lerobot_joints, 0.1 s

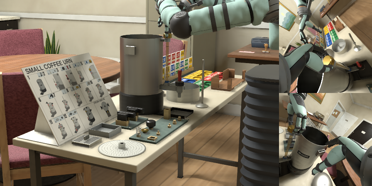R joints 65 52 -44 93 98 -61 30, 574 -99 362, 4 36 -93, 78 57 25, 81, tips 13 -10 103, 18 89 104, 3 90 105. L joints 69 38 -39 90 110 -94 13, 520 53 345, 0 1 -100, -33 94 1, 27, tips 13 -20 104, 21 -60 105, 5 -59 105. Torso joints 308. Base. Camera -261 1743 548, 46 -85 -24, -88 -48 0
{"right_j1.pos": 65.1, "right_j2.pos": 52.1, "right_j3.pos": -43.9, "right_j4.pos": 92.5, "right_j5.pos": 98.5, "right_j6.pos": -60.5, "right_j7.pos": 30.2, "right_grip.pos": 100, "right_thumb_x.pos": 12.6, "right_thumb_y.pos": -10.4, "right_thumb_z.pos": 103.3, "right_index_x.pos": 17.8, "right_index_y.pos": 89.0, "right_index_z.pos": 104.3, "right_middle_x.pos": 3.4, "right_middle_y.pos": 89.6, "right_middle_z.pos": 105.3, "left_j1.pos": 68.8, "left_j2.pos": 38.3, "left_j3.pos": -39.4, "left_j4.pos": 89.6, "left_j5.pos": 109.8, "left_j6.pos": -93.8, "left_j7.pos": 13.4, "left_grip.pos": 34, "left_thumb_x.pos": 12.9, "left_thumb_y.pos": -19.7, "left_thumb_z.pos": 104.0, "left_index_x.pos": 20.6, "left_index_y.pos": -59.7, "left_index_z.pos": 105.1, "left_middle_x.pos": 5.3, "left_middle_y.pos": -59.0, "left_middle_z.pos": 105.0, "t1.pos": 308.3, "forward.pos": 0.0, "left.pos": 0.0, "turn_left.pos": 0.0}

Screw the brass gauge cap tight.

{"right_j1.pos": 65.1, "right_j2.pos": 52.2, "right_j3.pos": -43.9, "right_j4.pos": 92.7, "right_j5.pos": 98.4, "right_j6.pos": -60.5, "right_j7.pos": 30.4, "right_grip.pos": 100, "right_thumb_x.pos": 12.6, "right_thumb_y.pos": -10.3, "right_thumb_z.pos": 103.3, "right_index_x.pos": 17.8, "right_index_y.pos": 89.0, "right_index_z.pos": 104.3, "right_middle_x.pos": 3.4, "right_middle_y.pos": 89.6, "right_middle_z.pos": 105.3, "left_j1.pos": 72.4, "left_j2.pos": 33.5, "left_j3.pos": -38.5, "left_j4.pos": 75.2, "left_j5.pos": 129.1, "left_j6.pos": -106.6, "left_j7.pos": -13.8, "left_grip.pos": 15, "left_thumb_x.pos": 13.5, "left_thumb_y.pos": -33.7, "left_thumb_z.pos": 100.4, "left_index_x.pos": 19.0, "left_index_y.pos": -49.7, "left_index_z.pos": 102.5, "left_middle_x.pos": 5.3, "left_middle_y.pos": -51.1, "left_middle_z.pos": 102.6, "t1.pos": 308.5, "forward.pos": 0.0, "left.pos": 0.2, "turn_left.pos": 0.0}
